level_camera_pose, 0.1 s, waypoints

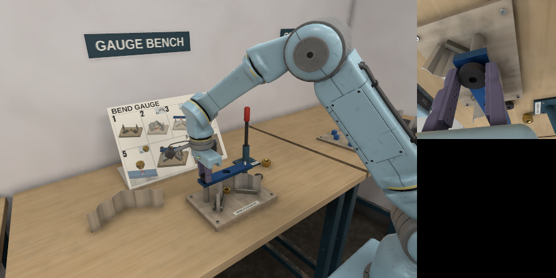R -31 381 644, 0 100 0, -51 0 86, 29. Camera 492, -1 39 92, 100 3 0
R492595411500600500449500586029

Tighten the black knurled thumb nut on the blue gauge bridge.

R494596412500600500474500597000
